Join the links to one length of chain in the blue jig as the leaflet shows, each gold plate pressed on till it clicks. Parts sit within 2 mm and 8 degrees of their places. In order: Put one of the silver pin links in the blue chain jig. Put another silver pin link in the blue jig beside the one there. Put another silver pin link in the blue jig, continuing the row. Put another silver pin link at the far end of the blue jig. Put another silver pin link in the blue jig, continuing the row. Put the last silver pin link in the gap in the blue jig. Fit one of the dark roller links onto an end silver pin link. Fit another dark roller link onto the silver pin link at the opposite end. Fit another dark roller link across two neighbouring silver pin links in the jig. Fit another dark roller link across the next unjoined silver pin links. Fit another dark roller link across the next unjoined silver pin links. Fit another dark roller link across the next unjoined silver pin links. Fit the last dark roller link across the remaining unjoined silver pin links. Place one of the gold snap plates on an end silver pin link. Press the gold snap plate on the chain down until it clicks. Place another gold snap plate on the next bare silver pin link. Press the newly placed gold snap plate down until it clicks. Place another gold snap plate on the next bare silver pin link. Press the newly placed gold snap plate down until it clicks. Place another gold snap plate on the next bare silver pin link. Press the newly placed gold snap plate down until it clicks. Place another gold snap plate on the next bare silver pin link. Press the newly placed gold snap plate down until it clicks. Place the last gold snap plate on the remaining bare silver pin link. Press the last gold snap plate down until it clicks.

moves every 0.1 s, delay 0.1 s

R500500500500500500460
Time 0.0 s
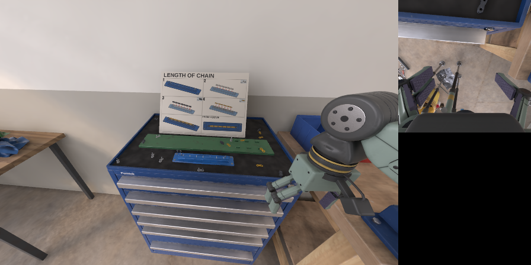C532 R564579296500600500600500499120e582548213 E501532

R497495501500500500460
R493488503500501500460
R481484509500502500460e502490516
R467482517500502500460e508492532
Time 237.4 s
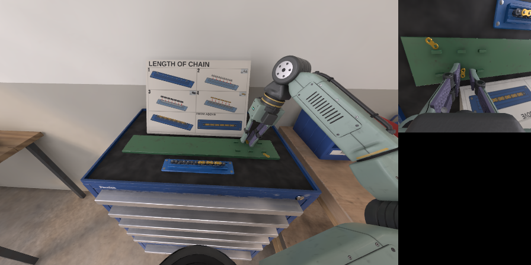C537 R549577347476597502403476505020e588555267 E499537

R499501500499500485500e493479503
R499500500499500483500
R500500500499500487500
R500500500500500494500
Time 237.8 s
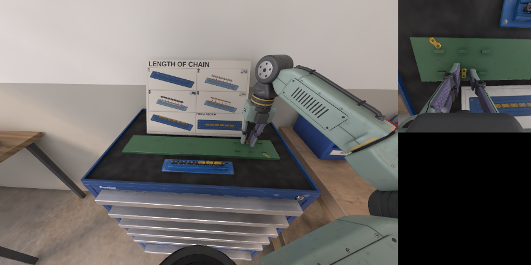C537 R549577347497600501400497505020e585548268 E499537

hold
hold
R499500500500500500480
hold
R500500500
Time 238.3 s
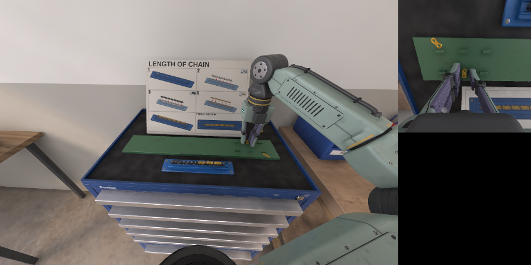C537 R549577347500600501400500505020e585546269 E499537

hold
hold
hold
hold
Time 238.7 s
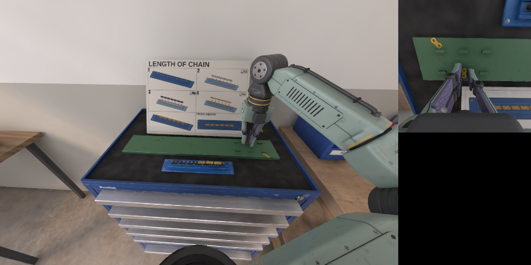C537 R549577347500600501400500505011e585546269 E499537

hold
hold
hold
hold
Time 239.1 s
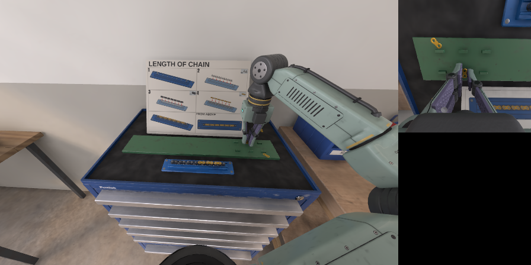C537 R549577347500600501400500505010e585546269 E499537

hold
R500498500
R500494500
R493490496500506500500
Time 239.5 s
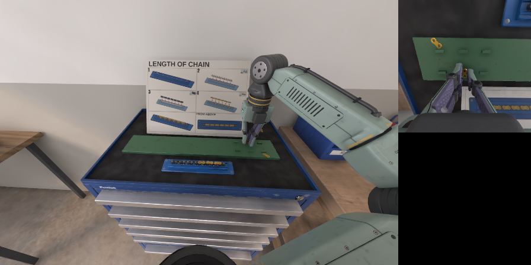C537 R549577347500600501400500505010e585546269 E499537

R480485490500518499500e493480495
R471485485500526499500
R467490483500529499500e494488500
R467495483500530499500e496496505
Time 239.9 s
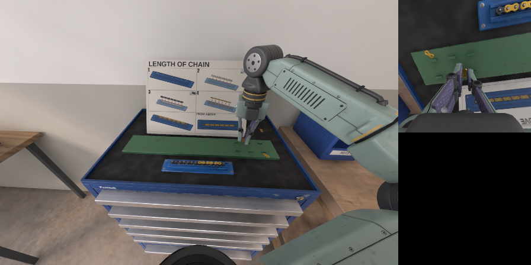C537 R541571343501600501404501527010e582540268 E499537

R467497483499531499500e496496507
R466498483499530500500e496497509
R466499483499530500500e495497511
R467500483499531499500e495498513
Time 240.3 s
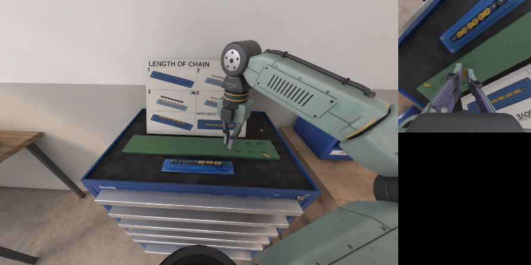C537 R527570336503600500425503566010e580537270 E499537

R467500483499531499500e492492510
R466501482499531499500e492492511
R466503482499531500500e492495514
R468504484499529500500e492496514
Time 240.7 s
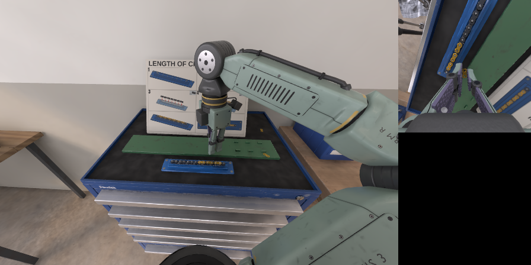C537 R513570328505600497462504592010e577534275 E499537

R473505486499525500500e493499514
R479505489499520500500e495502512
R485506493499514501500
R492505496500508500500
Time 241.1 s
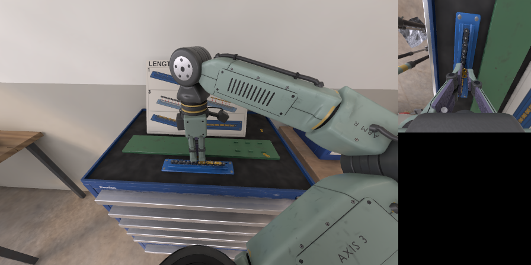C537 R501572322504600495498505600010e574534281 E499537

R497504498500503500500
hold
hold
hold
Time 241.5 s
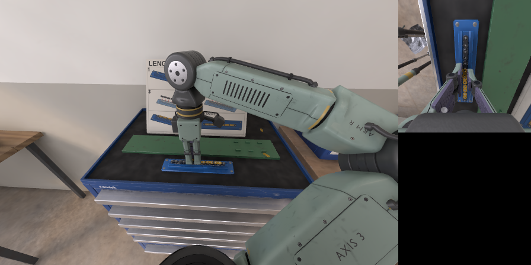C537 R499573321503600494505506600010e573533281 E499537

hold
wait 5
R500502500501501501500
R500504500
R500504500
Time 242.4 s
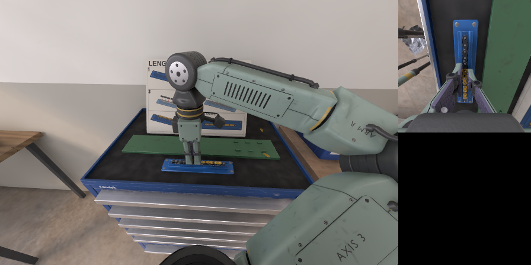C537 R499574321502600495506505600010e574533281 E499537

R500503500
R500502500
hold
hold
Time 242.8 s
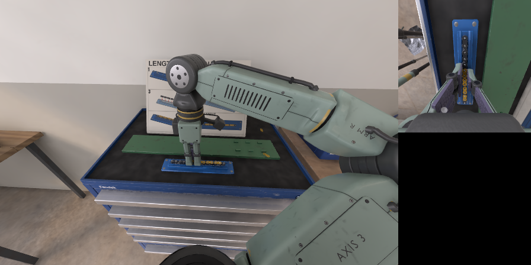C537 R499575321502600495506505600010e574534281 E499537

R500500500
hold
hold
hold
R500500500500500500510
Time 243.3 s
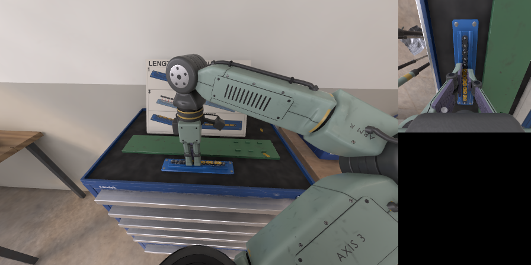C537 R499575321502600495506505600010e574534281 E499537

R500500500500500500505
hold
hold
R500498500502500501500
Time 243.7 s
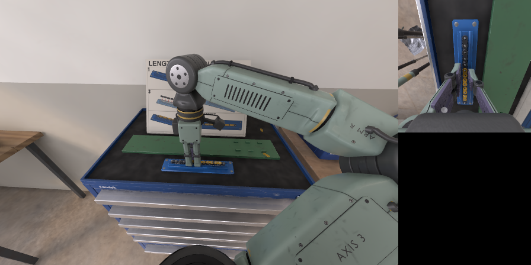C537 R499575321502600495506505600015e574534281 E499537

R500495500504500502500
R501494500504500502500
hold
hold
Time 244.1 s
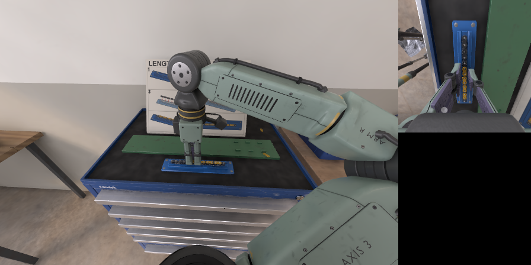C537 R499573321500600500506500600015e575535279 E499537

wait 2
R499500499500499500494
hold
R500500500500500500500
hold
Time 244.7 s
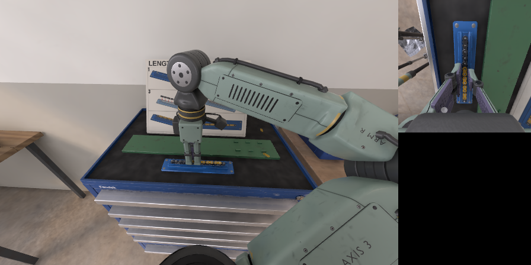C537 R499573320500600500505500600012e575535279 E499537

hold
R500502500
R500504500
R500507500
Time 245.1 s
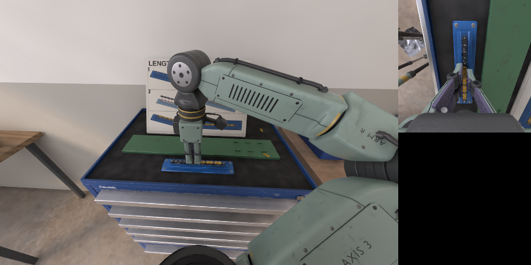C537 R499573321500600500505500600008e576535279 E499537

R500509500
R500511500
R500514500e502502499
R500514500
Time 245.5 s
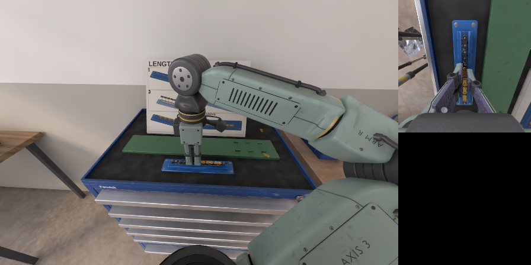C537 R499575321500600500505500600007e576536280 E499537

R500513501
R500508501
R500502501
R500497500
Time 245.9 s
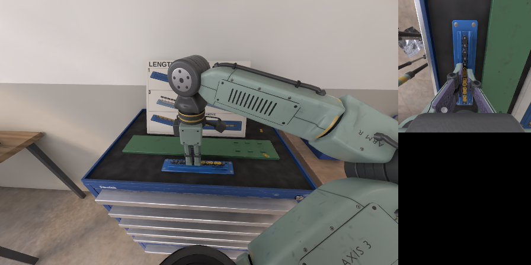C537 R499575321500600500505500600007e576535279 E499537

R500493500
R500493500
R500496500
R500498500
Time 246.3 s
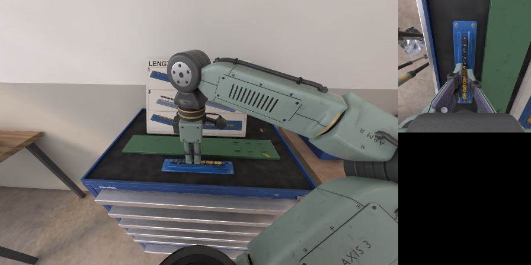C537 R499573321500600500505500600008e575535279 E499537

R500499500
hold
hold
R507496501500502500511
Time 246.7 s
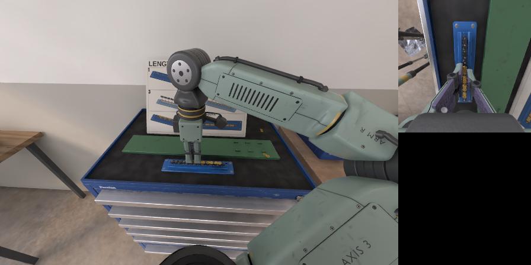C537 R499572321500600500505500600008e575535279 E499537

R516493502501506500500e505499486
R530492504501511500500e510502476
R541493505501515500500e513505470
R547495505501517500500e514508469
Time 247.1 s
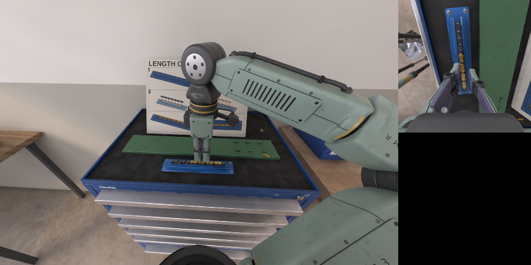C537 R508569322500600501517499599019e578535274 E499537

R549497505501518499500e512508469
R549500506502518499500e510508471
R549501506502517499500e508508473
R549501506501518498500e506506476
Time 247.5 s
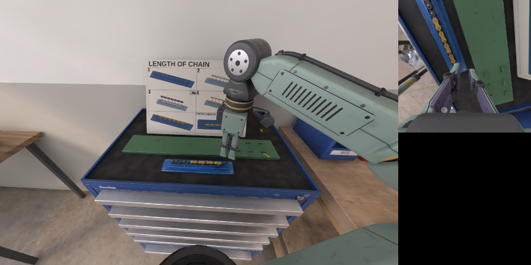C537 R529569324500600503542497591018e583539260 E499537

R549503506501518498500e504505478
R548504506501518498500e504505480
R547506505501517498500e503505483
R542508505501515498500e502504486
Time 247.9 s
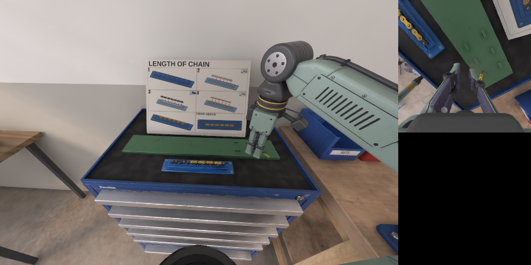C537 R550570327503600504564495577018e586542250 E499537

R535509505501513499500e502504490
R522509503501508499500
R512509501500504499500
R505506501500502499500
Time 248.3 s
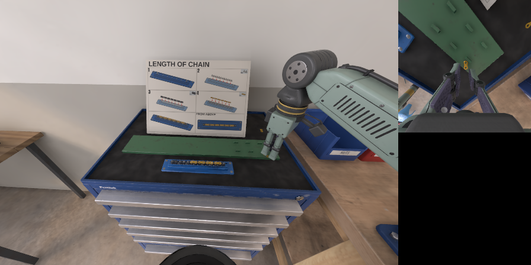C537 R563574328504600504575494565018e587544246 E499537

R501503501
hold
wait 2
R500500500500500500492
hold
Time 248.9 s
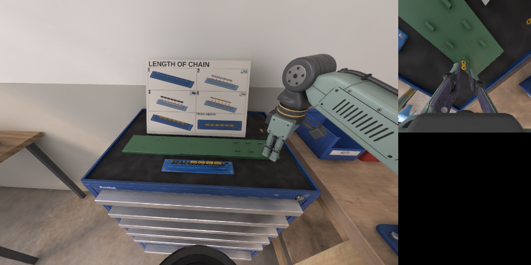C537 R564575329505600504576494564018e587545246 E499537

hold
hold
hold
hold
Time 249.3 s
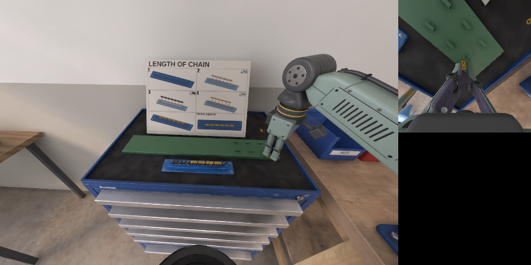C537 R564575329505600504576494564010e587545245 E499537

R500501500
R500503501500499500500
R500504501
R500504500
R500503500
